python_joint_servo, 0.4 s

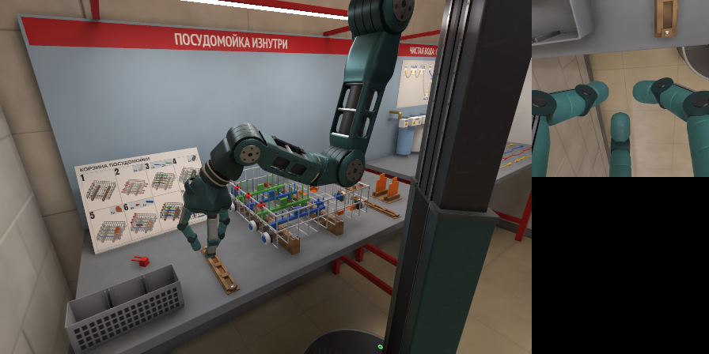R joints -43 8 109 -23 -76 -147, 416 255 177, 11 7 -99, -98 -14 -12, 26, tips 0 -21 153, 19 11 152, -18 11 152. Torso joints 828. Base. Camera 161 680 505, 25 -91 -34, -97 -25 -4
arm.servo_j([-0.757, 0.144, 1.899, -0.406, -1.328, -2.564])
arm.gripper.move(0.026)
arm.move_thumb(0.000, -0.021, 0.153)
arm.move_index(0.019, 0.011, 0.152)
arm.move_middle(-0.018, 0.011, 0.152)
torso.move(0.828)
base.move(0.000, 0.000, 0.000)

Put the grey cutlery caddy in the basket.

arm.servo_j([-0.688, 0.365, 1.475, -0.326, -1.019, -2.606])
arm.move_index(0.019, 0.011, 0.153)
arm.move_middle(-0.019, 0.011, 0.153)
